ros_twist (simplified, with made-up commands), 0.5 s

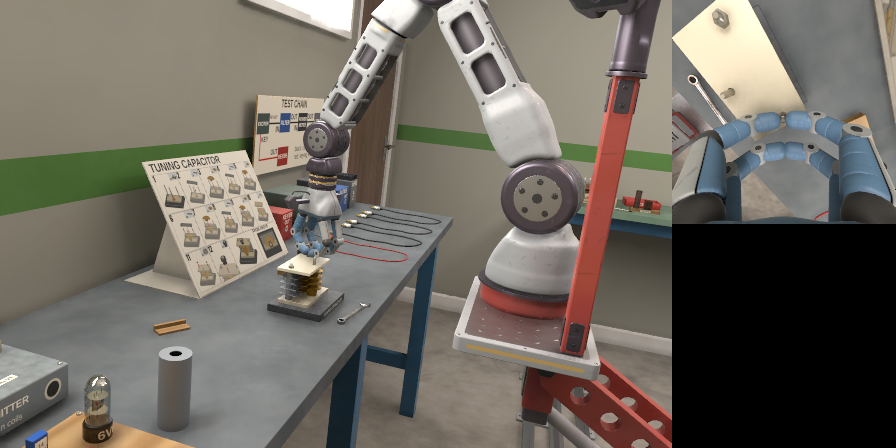R 683 -77 92, 1 0 -100, 88 -48 1, 4, tips 18 -11 131, 18 10 131, -18 6 130, -18 -5 130. Base. Camera 281 1070 442, 29 -93 -22, -94 -32 9

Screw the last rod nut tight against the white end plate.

twist: {linear: {x: -0.015, y: 0.023, z: 0.001}, angular: {x: 0.02, y: 0.00, z: -1.59}}
gripper: {position: 0.000}
thumb: {thumb_x: 0.000, thumb_y: 0.000, thumb_z: 0.000}
index: {index_x: 0.000, index_y: 0.000, index_z: 0.000}
middle: {middle_x: 0.000, middle_y: 0.000, middle_z: 0.000}
ring: {ring_x: 0.000, ring_y: 0.000, ring_z: 0.000}
cmd_vel: {linear: {x: 0.000, y: 0.000}, angular: {z: 0.000}}
